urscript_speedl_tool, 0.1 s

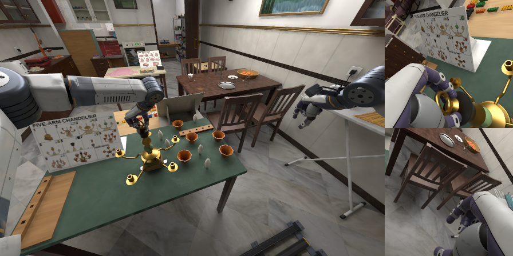R 417 299 407, 1 100 9, 17 -9 98, 26, tips 15 18 124, 15 76 125, 7 43 74, -10 40 66, -21 39 59. L -241 385 473, 1 100 0, 97 -1 -23, 21, tips 16 -28 124, 23 -64 125, 7 -64 125, -10 -40 61, -21 -40 55. Base. Head 0 40. Camera 1478, 0 64 77, 100 0 0

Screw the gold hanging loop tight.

speedl(in_tool([0.000, 0.000, 0.000, 0.00, 0.00, 0.00]), a=5) # right
rq_move(184) # right
set_thumb([0.000, 0.000, 0.000]) # right
set_index([0.000, 0.000, 0.000]) # right
set_middle([0.000, 0.000, 0.000]) # right
set_ring([0.000, 0.000, 0.000]) # right
set_little([0.000, 0.000, 0.000]) # right
speedl(in_tool([0.000, 0.000, 0.000, 0.00, -0.02, 2.10]), a=5) # left
rq_move(239) # left
set_thumb([0.000, 0.000, 0.000]) # left
set_index([0.000, 0.000, 0.000]) # left
set_middle([0.000, 0.000, 0.000]) # left
set_ring([0.000, 0.000, 0.000]) # left
set_little([0.000, 0.000, 0.000]) # left
set_base([0.000, 0.000, 0.00])
set_head([0.00, 0.00])
